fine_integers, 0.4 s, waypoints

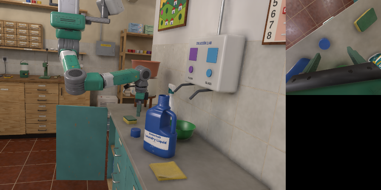R 397 -223 983, 3 16 -99, 31 94 16, 86. Base. Camera 78 -1353 1311, 28 94 -20, 96 -27 8
39664,-22289,98343,4993,30837,2550,8596,0,0,0

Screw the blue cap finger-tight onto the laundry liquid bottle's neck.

38202,-24636,93965,334,31409,-64,8596,0,-9,0
